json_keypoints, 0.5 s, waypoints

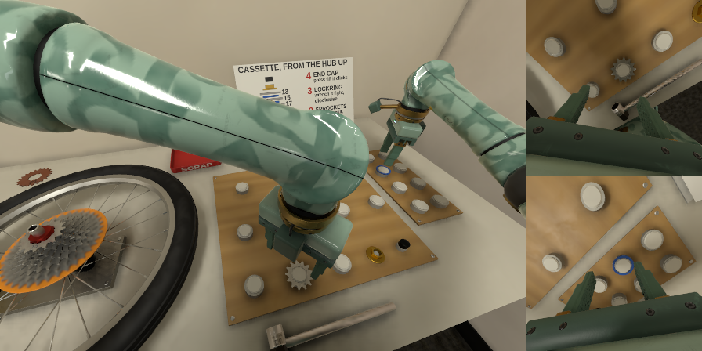R 572 -502 84, 1 1 -100, 87 -50 0, 60. L 335 -107 123, 1 1 -100, -76 -65 -1, 74. Base. Head -14 43. Camera 205 -23 442, 71 -18 -68, -25 -97 0
{"right": {"points": [571.5, -503.8, 204.0, 537.7, -482.3, 84.1, 606.6, -522.1, 83.9]}, "left": {"points": [334.1, -108.3, 242.6, 299.4, -137.5, 122.0, 371.0, -77.0, 123.2]}, "base": [0.0, 0.0, 0.000], "head": [-0.248, 0.751]}

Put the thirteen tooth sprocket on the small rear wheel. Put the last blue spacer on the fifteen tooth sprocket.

{"right": {"points": [572.7, -501.6, 205.2, 537.9, -480.5, 85.5, 606.9, -520.2, 84.9]}, "left": {"points": [333.6, -107.0, 242.1, 298.7, -135.8, 121.4, 370.9, -76.1, 122.7]}, "base": [1.4, -27.5, 0.000]}
